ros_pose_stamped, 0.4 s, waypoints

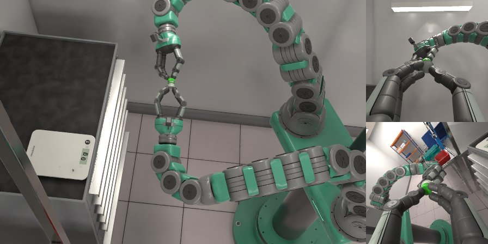R 567 -358 198, 22 93 -28, 71 -35 -61, 5, tips 0 -12 144, 12 9 145, -12 11 146. L 581 -310 179, -34 -87 35, -93 36 -3, 8, tips 0 12 144, 12 -14 145, -12 -12 145. Camera 913 500 1419, -23 -47 -85, -94 33 7
right_pose: {position: {x: 0.5670, y: -0.3583, z: 0.1980}, orientation: {x: -0.760, y: -0.253, z: -0.316, w: 0.509}}
right_gripper: {position: 0.0050}
right_thumb: {thumb_x: 0.0000, thumb_y: -0.0121, thumb_z: 0.1443}
right_index: {index_x: 0.0115, index_y: 0.0092, index_z: 0.1450}
right_middle: {middle_x: -0.0115, middle_y: 0.0107, middle_z: 0.1455}
left_pose: {position: {x: 0.5811, y: -0.3096, z: 0.1791}, orientation: {x: 0.312, y: -0.476, z: 0.473, w: 0.672}}
left_gripper: {position: 0.0077}
left_thumb: {thumb_x: 0.0000, thumb_y: 0.0118, thumb_z: 0.1439}
left_index: {index_x: 0.0115, index_y: -0.0140, index_z: 0.1451}
left_middle: {middle_x: -0.0115, middle_y: -0.0119, middle_z: 0.1451}

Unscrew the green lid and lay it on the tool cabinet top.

right_pose: {position: {x: 0.5674, y: -0.3552, z: 0.1987}, orientation: {x: -0.718, y: -0.370, z: -0.383, w: 0.448}}
right_gripper: {position: 0.0000}
right_thumb: {thumb_x: 0.0000, thumb_y: 0.0041, thumb_z: 0.1367}
right_index: {index_x: 0.0115, index_y: -0.0007, index_z: 0.1411}
right_middle: {middle_x: -0.0115, middle_y: -0.0015, middle_z: 0.1406}
left_pose: {position: {x: 0.5783, y: -0.3131, z: 0.1804}, orientation: {x: 0.311, y: -0.477, z: 0.472, w: 0.673}}
left_gripper: {position: 0.0000}
left_thumb: {thumb_x: 0.0000, thumb_y: -0.0027, thumb_z: 0.1371}
left_index: {index_x: 0.0115, index_y: -0.0020, index_z: 0.1408}
left_middle: {middle_x: -0.0115, middle_y: -0.0011, middle_z: 0.1408}
